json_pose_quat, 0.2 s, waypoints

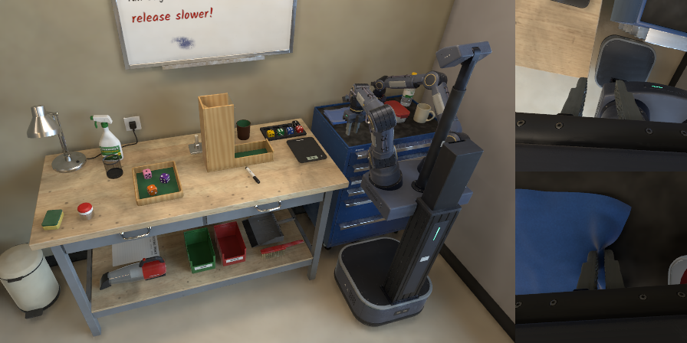R 652 -95 232, 25 0 -97, 1 -100 0, 9. L 251 270 391, 0 0 -100, 15 -99 0, 36. Base. Camera -1152 1192 1435, 74 -23 -63, -28 -96 3
{"right": {"position": [0.652, -0.095, 0.232], "rotation": [0.001, -0.992, -0.004, -0.127], "gripper": 0.009}, "left": {"position": [0.251, 0.270, 0.391], "rotation": [0.000, 0.997, 0.075, 0.002], "gripper": 0.036}, "base": [0.000, 0.000, 0.000]}

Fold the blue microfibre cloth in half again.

{"right": {"position": [0.651, -0.090, 0.228], "rotation": [0.001, -0.992, -0.004, -0.125], "gripper": 0.007}, "left": {"position": [0.252, 0.270, 0.391]}}
